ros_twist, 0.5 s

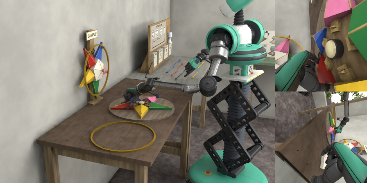R 410 -47 94, 61 22 -76, -35 94 -1, 45, tips 16 6 124, 15 88 126, 7 43 74, -9 40 66, -21 39 59. L 433 603 30, 36 54 -76, -83 55 0, 37, tips 15 -9 124, 15 -78 125, 6 -45 63, -10 -42 56, -22 -42 51. Base. Camera -756 1873 720, 62 -72 -33, -76 -65 0

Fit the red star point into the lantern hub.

right_twist: {linear: {x: 0.000, y: 0.000, z: 0.000}, angular: {x: 0.00, y: 0.00, z: 0.00}}
right_gripper: {position: 0.044}
right_thumb: {thumb_x: 0.000, thumb_y: 0.000, thumb_z: 0.000}
right_index: {index_x: 0.000, index_y: 0.000, index_z: 0.000}
right_middle: {middle_x: 0.000, middle_y: 0.000, middle_z: 0.000}
right_ring: {ring_x: 0.000, ring_y: 0.000, ring_z: 0.000}
right_little: {little_x: 0.000, little_y: 0.000, little_z: 0.000}
left_twist: {linear: {x: 0.000, y: 0.000, z: 0.004}, angular: {x: 0.00, y: 0.00, z: 0.00}}
left_gripper: {position: 0.043}
left_thumb: {thumb_x: 0.001, thumb_y: 0.030, thumb_z: 0.001}
left_index: {index_x: -0.001, index_y: -0.031, index_z: 0.003}
left_middle: {middle_x: 0.000, middle_y: 0.000, middle_z: 0.000}
left_ring: {ring_x: 0.000, ring_y: 0.000, ring_z: 0.000}
left_little: {little_x: 0.000, little_y: 0.000, little_z: 0.000}
cmd_vel: {linear: {x: 0.000, y: 0.000}, angular: {z: 0.000}}
